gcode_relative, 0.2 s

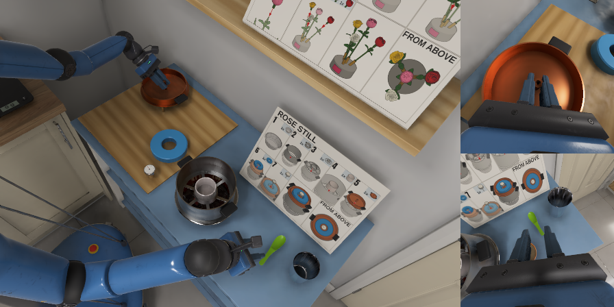R 612 -340 185, 69 1 -72, 1 -100 0, 30. L 617 454 70, 48 -52 -71, -74 -67 0, 16. Base. Camera 389 -522 1050, 28 47 -83, 90 -42 6

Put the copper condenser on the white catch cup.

T2 G91 G1 X0.0 Y0.0 Z0.0 A0.0 B0.0 C0.0 S0.0
